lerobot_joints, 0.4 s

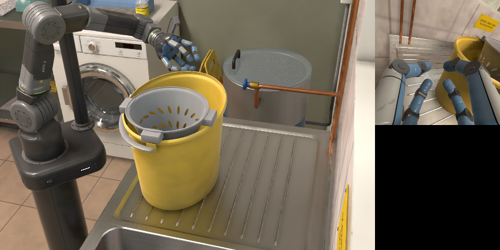R joints -35 14 65 110 88 -83 49, 231 487 1146, 93 27 -23, 16 -90 -41, 34, tips 0 -25 147, 25 0 146, 0 25 146, -25 0 146. Camera 1458 -154 1860, -73 37 -57, 47 88 -4
{"j1.pos": -34.6, "j2.pos": 14.2, "j3.pos": 65.3, "j4.pos": 109.5, "j5.pos": 87.6, "j6.pos": -83.4, "j7.pos": 48.7, "grip.pos": 23, "thumb_x.pos": 0.0, "thumb_y.pos": -25.3, "thumb_z.pos": 146.7, "index_x.pos": 24.8, "index_y.pos": 0.0, "index_z.pos": 146.4, "middle_x.pos": 0.1, "middle_y.pos": 24.9, "middle_z.pos": 146.4, "ring_x.pos": -24.8, "ring_y.pos": 0.0, "ring_z.pos": 146.4}

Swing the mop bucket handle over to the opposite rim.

{"j1.pos": -32.8, "j2.pos": 13.3, "j3.pos": 64.4, "j4.pos": 114.4, "j5.pos": 81.4, "j6.pos": -78.3, "j7.pos": 54.5, "grip.pos": 23, "thumb_x.pos": 0.0, "thumb_y.pos": -25.4, "thumb_z.pos": 146.2, "index_x.pos": 25.2, "index_y.pos": 0.0, "index_z.pos": 146.5, "middle_x.pos": 0.0, "middle_y.pos": 25.2, "middle_z.pos": 146.5, "ring_x.pos": -25.1, "ring_y.pos": 0.0, "ring_z.pos": 146.5}
